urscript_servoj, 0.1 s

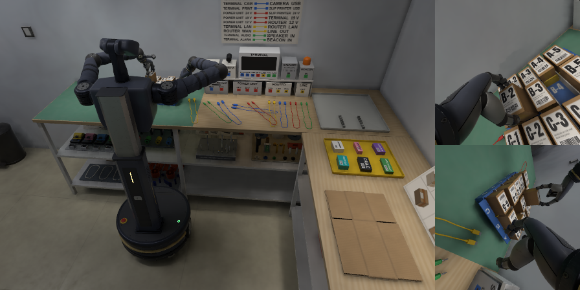R joints 103 59 -108 99 95 -42 -54, 605 -261 166, 49 -23 -84, 18 97 -16, 61, tips 15 9 125, 24 84 125, 6 85 125, -10 40 66, -22 40 59. L joints 101 15 -105 67 76 -57 49, 706 43 190, 1 3 -100, -98 17 0, 73, tips 15 -4 125, 24 -91 125, 6 -92 125, -10 -42 56, -22 -42 51. Torso joints 680. Base. Camera -1299 -551 1091, 78 4 -62, 3 -100 -3
servoj([1.7955, 1.0274, -1.8872, 1.7355, 1.6656, -0.7377, -0.9339]) # right
rq_move(94) # right
set_thumb([0.015, 0.009, 0.125]) # right
set_index([0.024, 0.084, 0.125]) # right
set_middle([0.006, 0.085, 0.125]) # right
set_ring([-0.010, 0.040, 0.066]) # right
set_little([-0.022, 0.040, 0.059]) # right
servoj([1.7642, 0.2638, -1.8382, 1.1697, 1.3239, -0.9948, 0.8609]) # left
rq_move(61) # left
set_thumb([0.015, -0.004, 0.125]) # left
set_index([0.024, -0.091, 0.125]) # left
set_middle([0.006, -0.092, 0.125]) # left
set_ring([-0.010, -0.042, 0.056]) # left
set_little([-0.022, -0.042, 0.051]) # left
set_torso([0.680])
set_base([0.000, 0.000, 0.0000])

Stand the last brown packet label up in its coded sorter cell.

rq_move(93) # right
set_ring([-0.010, 0.040, 0.065]) # right
set_little([-0.022, 0.040, 0.060]) # right
servoj([1.7431, 0.2657, -1.8442, 1.1755, 1.3012, -0.9793, 0.8773]) # left
rq_move(101) # left
set_thumb([0.016, -0.029, 0.123]) # left
set_index([0.022, -0.078, 0.125]) # left
set_middle([0.006, -0.081, 0.124]) # left
set_ring([-0.010, -0.043, 0.056]) # left
set_little([-0.021, -0.042, 0.051]) # left
set_base([0.000, 0.000, -0.0001])
